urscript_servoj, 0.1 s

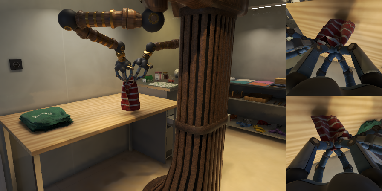R joints 51 82 -107 135 55 -59 46, 537 -44 1089, 27 40 -87, 64 60 48, 8, tips 0 -15 173, 13 -2 173, 0 12 172, -12 -3 171. L joints 49 92 -113 135 55 -48 52, 539 50 1088, 27 -40 -88, -63 61 -47, 3, tips 0 13 175, 11 2 173, -3 -9 172, -10 2 172. Torso joints 495. Base. Camera -684 1085 1319, 69 -69 -22, -71 -70 0
servoj([0.8972, 1.4235, -1.8747, 2.3526, 0.9624, -1.0332, 0.8096]) # right
rq_move(245) # right
set_thumb([0.000, -0.015, 0.173]) # right
set_index([0.013, -0.002, 0.173]) # right
set_middle([0.000, 0.012, 0.172]) # right
set_ring([-0.012, -0.003, 0.171]) # right
servoj([0.8512, 1.6123, -1.9753, 2.3481, 0.9642, -0.8434, 0.9116]) # left
rq_move(252) # left
set_thumb([0.000, 0.013, 0.175]) # left
set_index([0.011, 0.002, 0.173]) # left
set_middle([-0.003, -0.009, 0.172]) # left
set_ring([-0.010, 0.002, 0.172]) # left
set_torso([0.495])
set_base([0.000, 0.000, 0.0000])

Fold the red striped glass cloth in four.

rq_move(255) # right
set_thumb([0.000, 0.004, 0.159]) # right
set_index([-0.016, 0.000, 0.150]) # right
set_middle([0.000, -0.017, 0.150]) # right
set_ring([0.016, 0.000, 0.151]) # right
servoj([0.8511, 1.6116, -1.9752, 2.3490, 0.9612, -0.8449, 0.9139]) # left
rq_move(255) # left
set_thumb([0.000, -0.008, 0.158]) # left
set_index([-0.019, 0.000, 0.149]) # left
set_middle([0.000, 0.019, 0.149]) # left
set_ring([0.019, 0.000, 0.148]) # left
